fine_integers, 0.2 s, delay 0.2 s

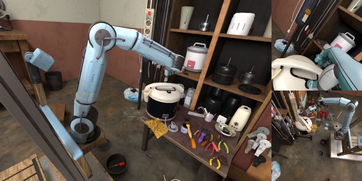R 850 -185 759, 29 26 -92, 79 47 38, 54, tips 15 12 124, 21 81 125, 4 81 125, -12 81 121, -28 84 110. Camera 84 -601 1078, 66 59 -46, 69 -72 7
85041,-18485,75939,14387,25786,5633,5422,1519,1205,12417,2050,8140,12512,397,8114,12495,-1233,8146,12142,-2769,8389,10964

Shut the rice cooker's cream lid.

81520,-19528,76129,14852,22845,7139,5421,1552,1226,12418,2050,8208,12595,362,8109,12529,-1230,8163,12144,-2770,8384,10966
